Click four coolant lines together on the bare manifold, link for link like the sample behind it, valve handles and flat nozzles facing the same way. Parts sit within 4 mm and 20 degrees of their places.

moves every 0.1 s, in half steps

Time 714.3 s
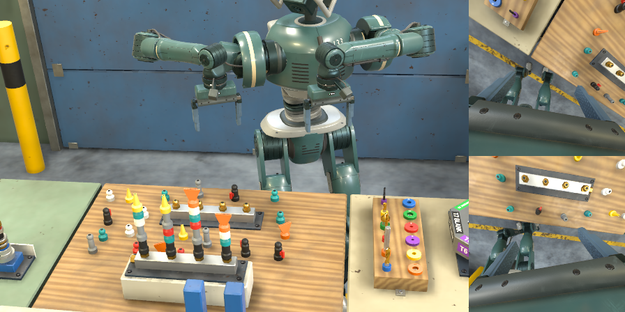C531 R475734685500600499402500479110e423691738 L553735676500600500402501480110e621686708

hold
B500499499
B500496498
B501491495
B502486493
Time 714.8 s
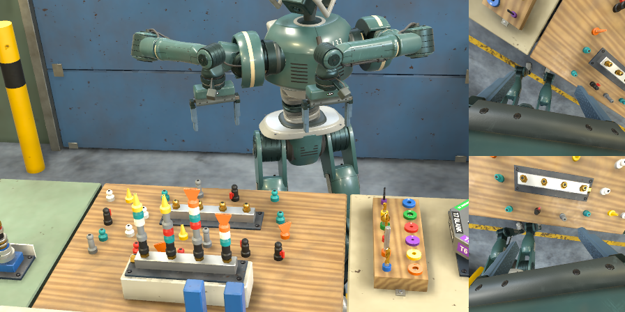C531 R473734685500600499402500480110e421691738 L551735675500600500402500480110e619686707

B502482490
B502478488
B502474486
B502471484
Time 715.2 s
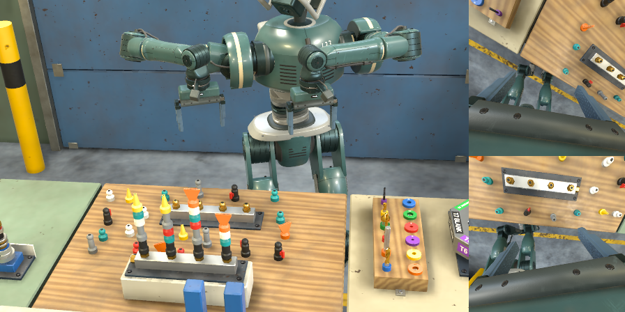C531 R461734685500600499401500483110e411691740 L539735673500600500401500483110e608686702

B503468482
B503466481
B503464481
B503462479
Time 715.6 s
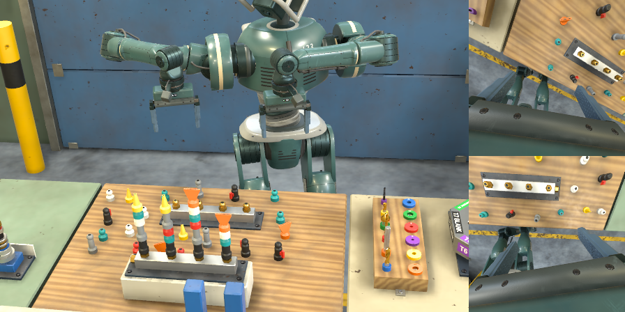C531 R443734685500600499401500489110e396691744 L519735669500600500401500489110e590686695

B503462479
B504461478
B504461478
B503462479
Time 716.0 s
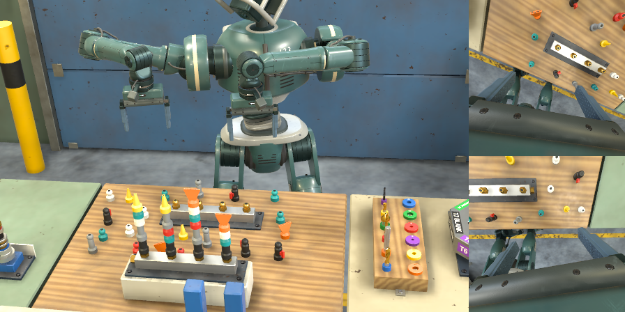C531 R421734688500600499400500495110e378691749 L496735667501600500400501495110e569686688

B503463480
B503464480
B503466481
B503469483
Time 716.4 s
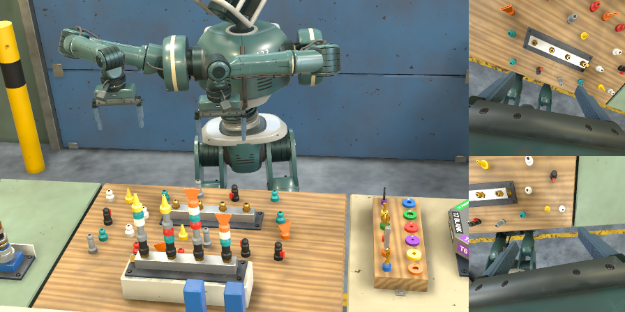C531 R401734691500600499400500501110e362691755 L475735666501600500400501501110e549686683

B502473485
B502476487
B502479489
B502484491
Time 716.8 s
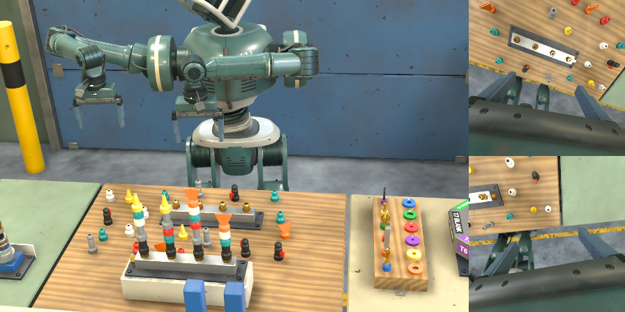C531 R388734694500600499400500505110e351691759 L461735666501600500400501505110e535686680

B501488493
B501493496
hold
hold
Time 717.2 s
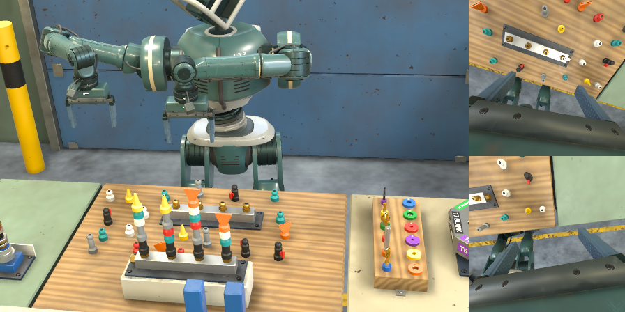C531 R383734695500600499400500506110e347691761 L456735666501600500400501506110e530686679

hold
hold
hold
hold
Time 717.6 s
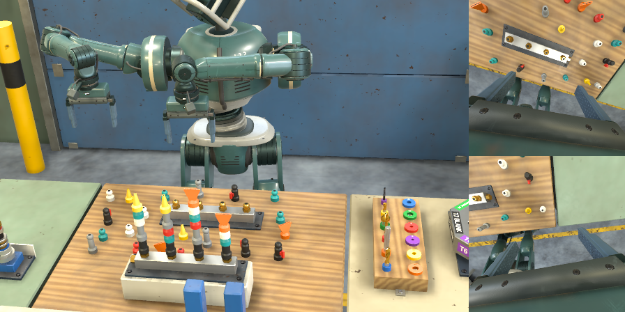C531 R383734695500600499400500506110e347691761 L456735666501600500400501506110e530686679

hold
L526504487500500500460
L554508474500500500460
L586514459500500500460
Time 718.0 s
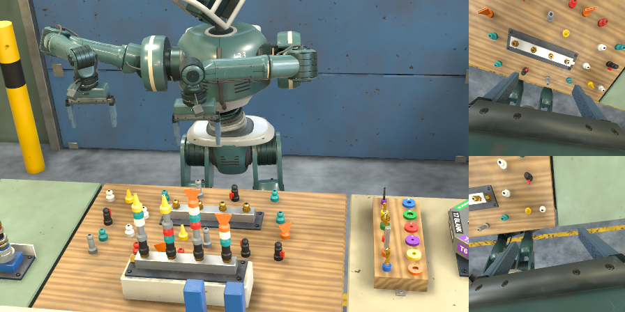C531 R383734695500600499400500506110e347691761 L463736663500600500400500506095e535687678

L604518451500500500460
L613520448500500500460
L613522448500500500460
L613526448501500498464e585520517
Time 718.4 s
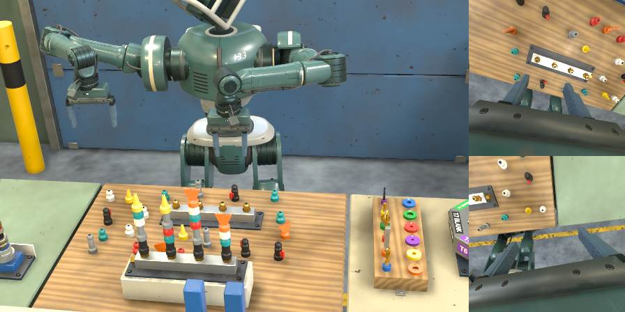C531 R383734695500600499400500506110e347691761 L487741651500600500400500506059e554691679

L613528448e578516522
L611528448
L611532448
L609538447
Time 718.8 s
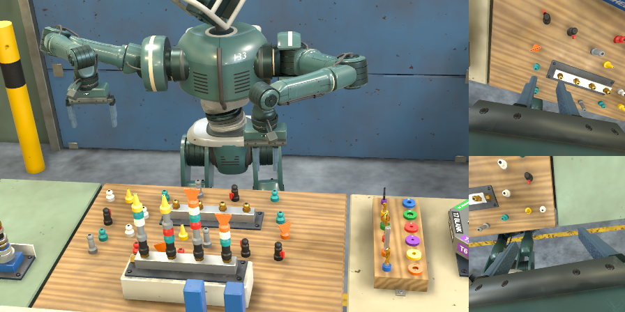C531 R383734695500600499400500506110e347691761 L510747640500600501400500506037e570696683

L607542446
L605548450
L604556451
L595570455
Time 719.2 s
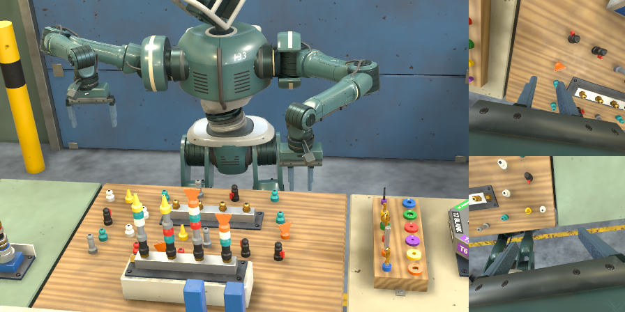C531 R383734695500600499400500506110e347691761 L532758630500600501400500506037e579703687

L583578460
L557576473e510528503
L531566486
L510538494
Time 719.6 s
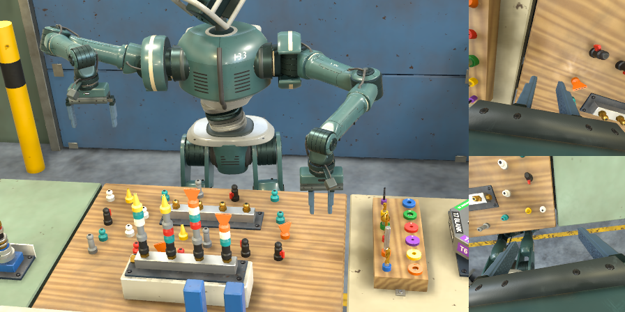C531 R383734695500600499400500506110e347691761 L542773625501600501400500507037e582709688

L501514498
L498500499
hold
hold
R498500499
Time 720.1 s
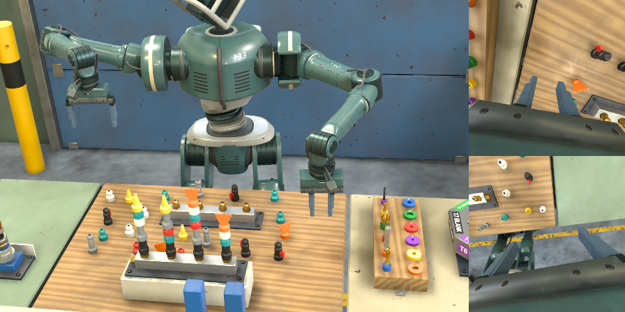C531 R383734695500600499400500506110e347691761 L542774625501600500400501506037e582710688

R494504499499504497500
R490508497499506497500e496514502
R487512495499510495500e496516507
R483516493497512494500e495524509
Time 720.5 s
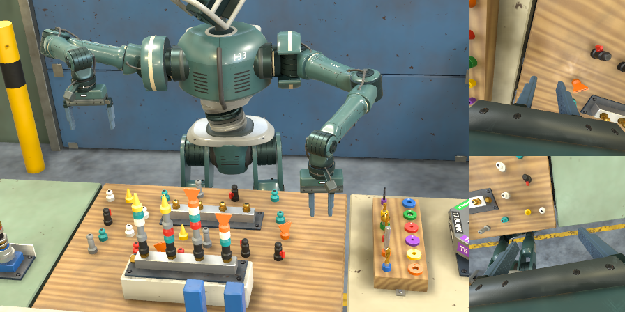C531 R381735695502600499401502510110e347693761 L542773625501600500400501506037e582710688

R480520491498514492500e492536507
R477526487499516490500e491540504
R479532484499516490500
R484540479497516489500e492552498
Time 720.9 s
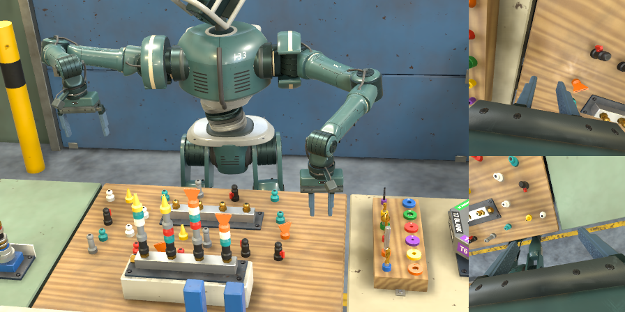C531 R377740692509600496403509521110e345701762 L542773625501600500400501506037e582710688

R488544477500516488500e493558489
R495546472502514489500e496556479
R503550467503510490500e496556470
R510550462502508492500
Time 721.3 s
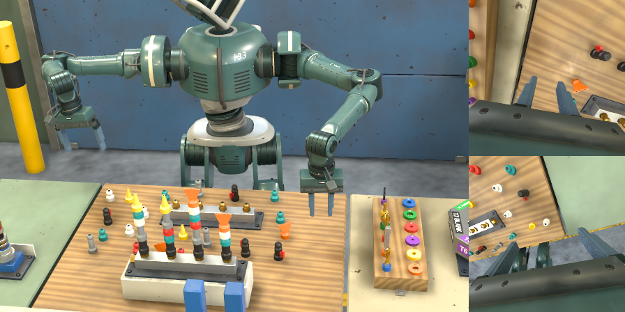C531 R376750686517598496406517531110e344713758 L542773625501600500400501506037e582710688

R515550458503506495500e505558452
R521548455504502498500e505526452
R527540453e508512447
R530536452502498504500e511514441
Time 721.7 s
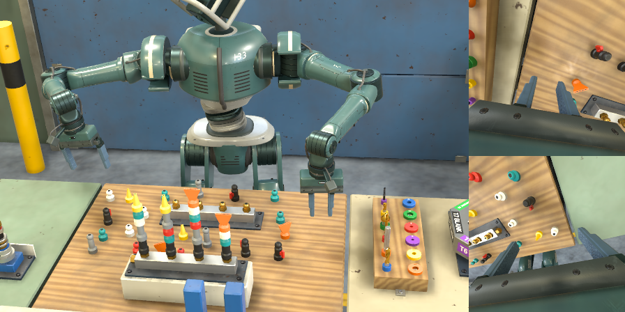C531 R380760677519598497408519533110e345722748 L542773625501600500400501506037e582710688

R530534455503498506500e514514439
R529526454501496510500e515508442
R526520459502494513500e516500444
R522516462501494514500e517494447
